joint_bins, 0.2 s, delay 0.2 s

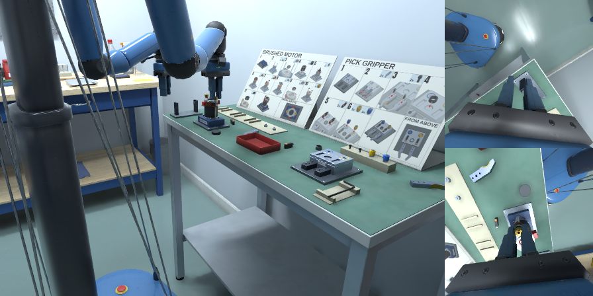R joints -32 20 88 0 -109 -43, 483 34 124, 0 0 -100, -97 26 0, 15. L joints 11 0 112 0 -112 -69, 420 279 106, 0 0 -100, 85 53 0, 23. Torso joints 843. Base. Camera -318 -892 380, 63 69 -36, 74 -67 1

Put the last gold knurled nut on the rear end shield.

128 127 130 129 128 219 24 128 128 128 128 128 128 63 128 128 128 128
